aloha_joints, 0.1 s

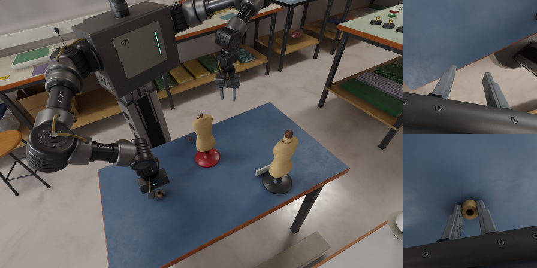R joints 83 36 -124 107 -55 -15 -2, 436 -279 17, 0 0 -100, -35 -94 0, 26. L joints 110 32 -127 135 -60 -6 -54, 380 239 182, 0 0 -100, -87 -49 0, 48. Torso joints 767. Base. Camera 947 -413 809, -55 44 -71, 70 70 -11
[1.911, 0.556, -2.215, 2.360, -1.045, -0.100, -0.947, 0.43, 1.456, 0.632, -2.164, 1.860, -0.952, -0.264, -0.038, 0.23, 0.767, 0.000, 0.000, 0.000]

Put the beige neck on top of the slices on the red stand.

[1.911, 0.557, -2.215, 2.360, -1.045, -0.101, -0.947, 0.43, 1.494, 0.638, -2.151, 1.904, -0.989, -0.251, 0.001, 0.16, 0.767, 0.000, 0.000, 0.000]
